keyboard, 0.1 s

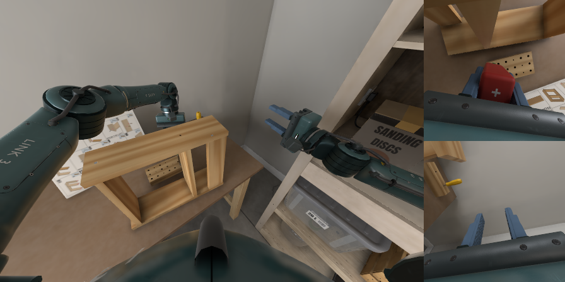R 189 238 385, -49 0 87, 0 -100 0, 40. L -165 417 465, 2 96 -27, -99 -1 -11, 42. Base. Head 0 42. Camera 635, 0 67 74, 100 0 0

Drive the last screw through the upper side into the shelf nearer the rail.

L> r8 x10
